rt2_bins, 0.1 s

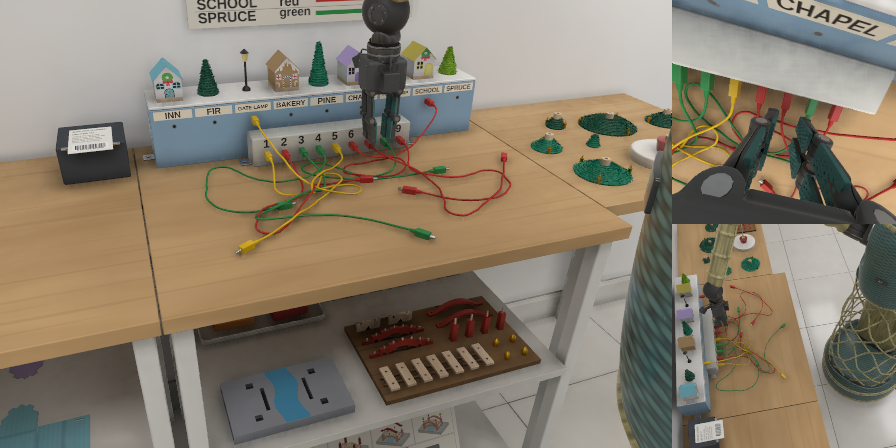R 667 -565 868, -1 0 -100, -70 -72 0, 26. Camera 226 452 1299, 40 -76 -51, -88 -48 2

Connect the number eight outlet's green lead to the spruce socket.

0 119 128 135 128 127 103 196
